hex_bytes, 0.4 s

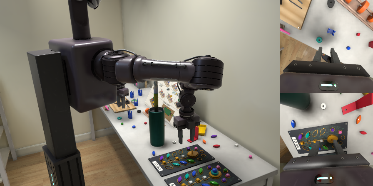R 186 573 937, 0 100 0, 95 0 32, 48. L -148 553 1346, 0 100 0, 75 0 -67, 28. Base. Camera 1460, -2 33 94, 100 5 0

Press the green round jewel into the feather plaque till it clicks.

9C5C6472C8008038E68EC6DC91C9528077FA738BEE800800800
